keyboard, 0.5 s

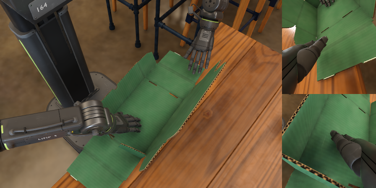R -107 738 292, -23 96 -18, 77 29 57, 27, tips 46 87 62, 23 120 81, 4 133 79, -15 122 79, -33 103 71. L 192 729 597, -1 100 -1, 33 1 94, 24, tips 47 -87 63, 23 -120 81, 4 -128 86, -15 -122 82, -34 -105 70. Base. Camera 1532, -2 86 51, 100 2 0

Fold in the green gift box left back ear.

R> x15 middle 0 -4 4 ring 1 -1 3 L> d26 r2 s22 i3 q8 l1 x1
